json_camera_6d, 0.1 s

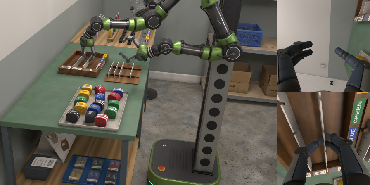R -312 -208 2193, 6 91 41, 99 1 -15, 0, tips 0 -7 144, 12 7 146, -12 7 146. L -90 -245 1871, -96 -29 7, -25 90 35, 55, tips 0 37 135, 12 -35 135, -12 -36 136. Base. Camera 845, 7 -89 -44
{"right": {"position": [-0.312, -0.208, 2.193], "rotation": [0.141, -0.418, 0.898, 0.988, 0.007, -0.152], "gripper": 0.000, "thumb": [0.000, -0.007, 0.144], "index": [0.012, 0.007, 0.146], "middle": [-0.012, 0.007, 0.146]}, "left": {"position": [-0.090, -0.245, 1.871], "rotation": [0.163, -0.319, 0.934, -0.247, 0.903, 0.352], "gripper": 0.055, "thumb": [0.000, 0.037, 0.135], "index": [0.012, -0.035, 0.135], "middle": [-0.012, -0.036, 0.136]}, "base": [0.000, 0.000, 0.000]}

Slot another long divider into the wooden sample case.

{"right": {"position": [-0.312, -0.205, 2.195], "rotation": [0.141, -0.418, 0.897, 0.988, 0.007, -0.152], "gripper": 0.000, "thumb": [0.000, 0.010, 0.135], "index": [0.012, -0.010, 0.138], "middle": [-0.012, -0.008, 0.139]}, "left": {"position": [-0.090, -0.245, 1.871], "rotation": [0.163, -0.319, 0.934, -0.247, 0.903, 0.352], "gripper": 0.055, "thumb": [0.000, 0.037, 0.134], "index": [0.012, -0.036, 0.136], "middle": [-0.012, -0.036, 0.136]}, "base": [0.000, 0.000, 0.000]}
